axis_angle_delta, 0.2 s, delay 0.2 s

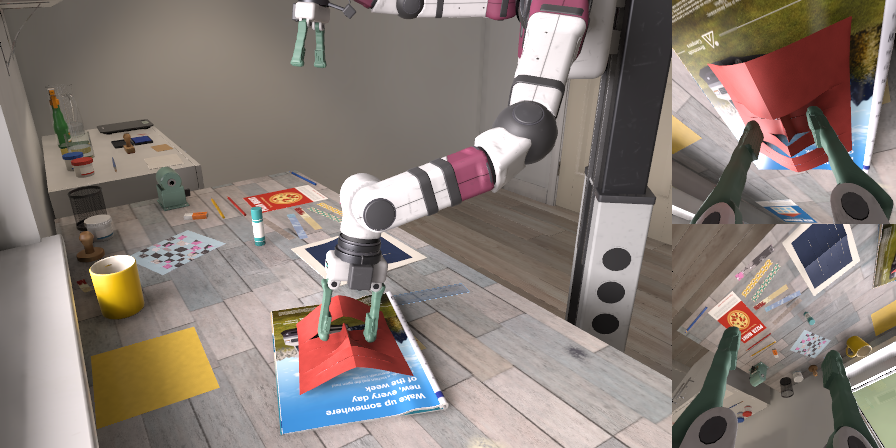R 572 30 393, 11 13 -99, 13 98 15, 100. L 358 554 46, 13 17 -98, -90 -40 -18, 56. Camera 162 1209 513, 27 -88 -39, -96 -28 -5

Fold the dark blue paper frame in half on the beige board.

right position: 0.0 0.0 0.0
left position: -0.3 -0.4 1.0; rotation: 0.72 -0.65 -0.24 0.1
